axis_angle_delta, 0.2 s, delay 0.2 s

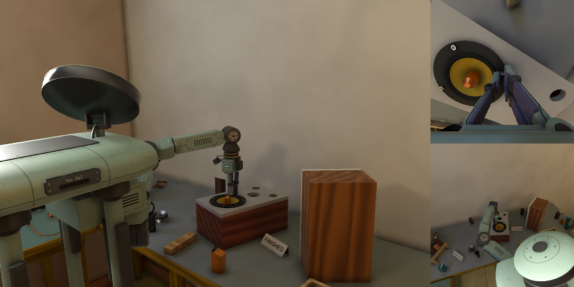R 787 76 172, 0 0 -100, 97 25 0, 7. Base. Camera -331 -899 701, 71 67 -21, 69 -73 -3

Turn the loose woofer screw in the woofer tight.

position: -0.5 0.1 0.0; rotation: 0.00 0.00 -1.00 53.2; gripper: 0.0
base: 0.0 0.0 0.0
